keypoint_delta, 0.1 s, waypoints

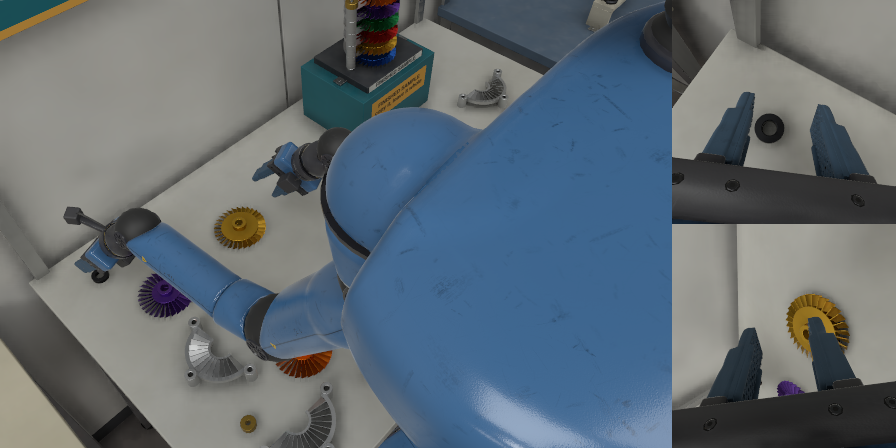R -143 884 811, -64 71 30, 69 70 -19, 43. L -482 934 668, -65 71 29, 40 0 91, 51. Base. Camera 1004, -1 78 62, 100 1 0

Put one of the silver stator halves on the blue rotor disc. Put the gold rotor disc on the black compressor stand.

R478515488499509480511492536 L500500501501500499501500499 B501501500
